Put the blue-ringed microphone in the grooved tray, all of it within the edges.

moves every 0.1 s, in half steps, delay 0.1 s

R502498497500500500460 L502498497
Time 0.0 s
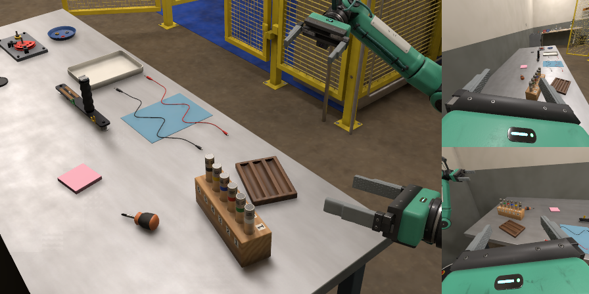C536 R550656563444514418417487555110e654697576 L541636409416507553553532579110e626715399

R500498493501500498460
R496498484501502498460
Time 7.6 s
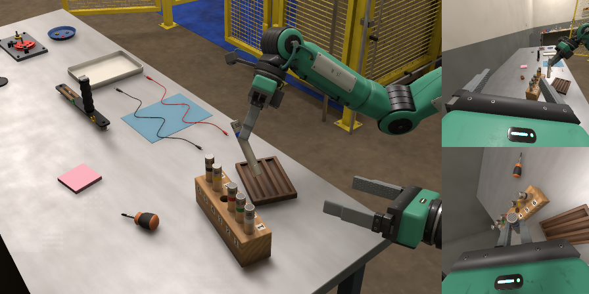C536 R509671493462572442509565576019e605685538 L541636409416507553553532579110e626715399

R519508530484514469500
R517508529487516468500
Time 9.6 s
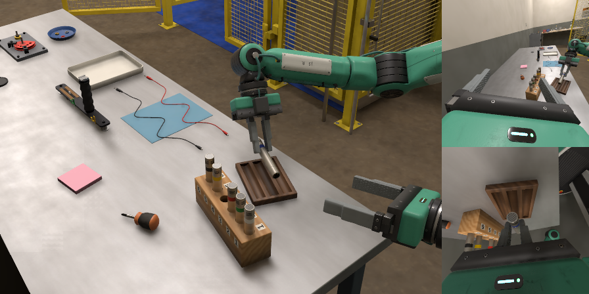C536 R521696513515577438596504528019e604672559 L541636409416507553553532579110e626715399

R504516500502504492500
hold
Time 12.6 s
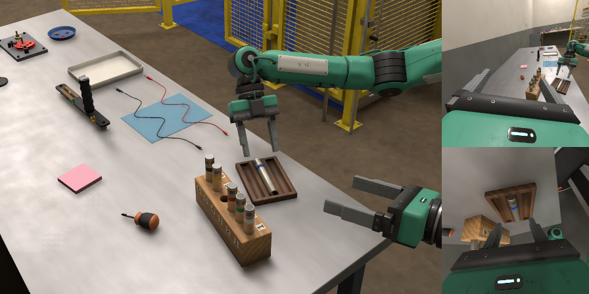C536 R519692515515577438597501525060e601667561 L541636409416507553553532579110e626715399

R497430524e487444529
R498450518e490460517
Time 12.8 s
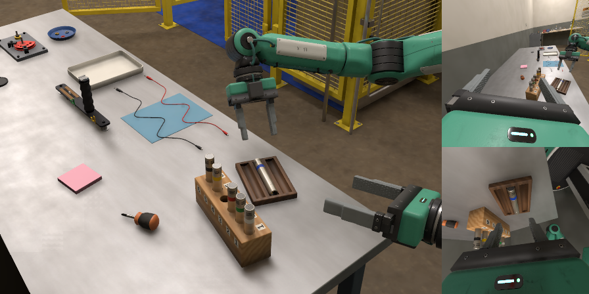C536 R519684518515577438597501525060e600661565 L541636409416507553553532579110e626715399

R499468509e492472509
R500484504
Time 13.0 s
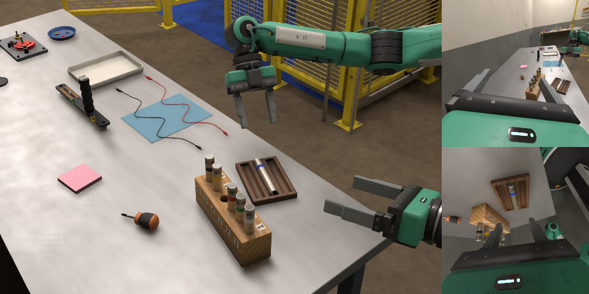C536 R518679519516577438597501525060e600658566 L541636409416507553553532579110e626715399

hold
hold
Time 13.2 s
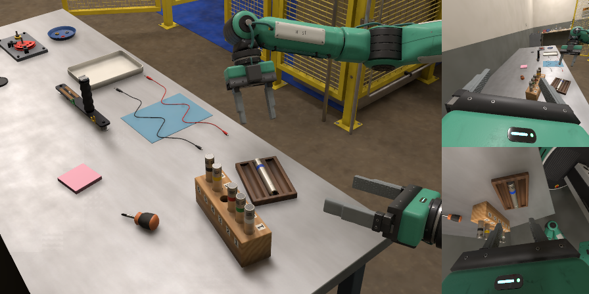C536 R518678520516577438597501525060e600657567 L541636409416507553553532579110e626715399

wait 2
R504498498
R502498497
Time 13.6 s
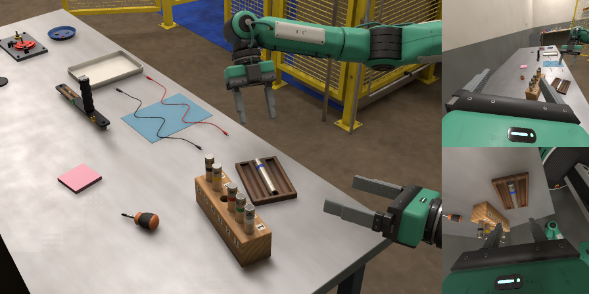C536 R518678520516577438597501525060e600657567 L541636409416507553553532579110e626715399

R502498497
hold
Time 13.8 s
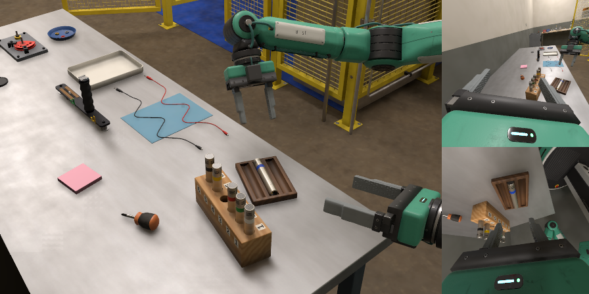C536 R518678520516577438597501525060e599657566 L541636409416507553553532579110e626715399

hold
hold
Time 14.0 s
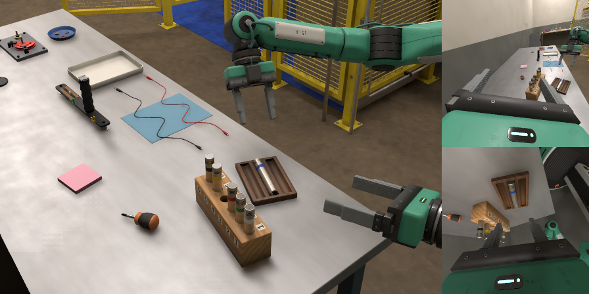C536 R518678519516577438597501525060e599657566 L541636409416507553553532579110e626715399

hold
hold
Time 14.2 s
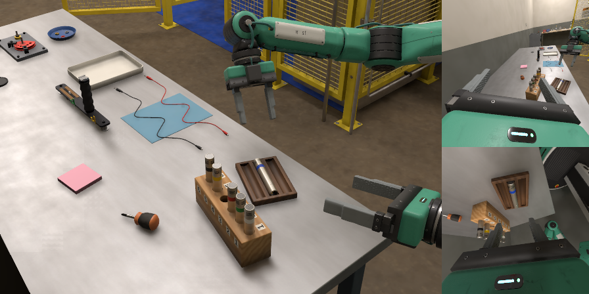C536 R518678519516577438597501525060e599657566 L541636409416507553553532579110e626715399

hold
hold
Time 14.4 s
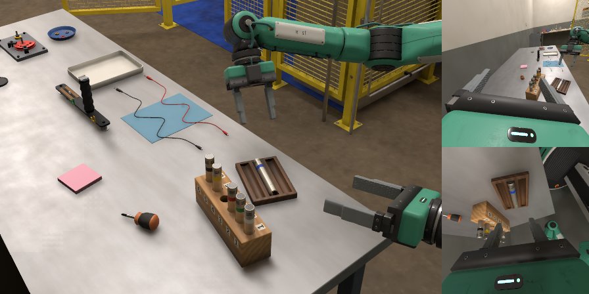C536 R518678519516577438597501525060e599657566 L541636409416507553553532579110e626715399

hold
hold
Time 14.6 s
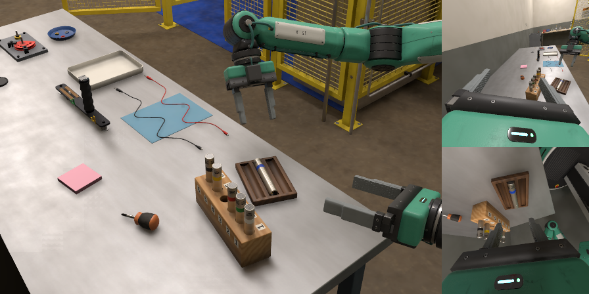C536 R518678519516577438597501525060e599657566 L541636409416507553553532579110e626715399

done
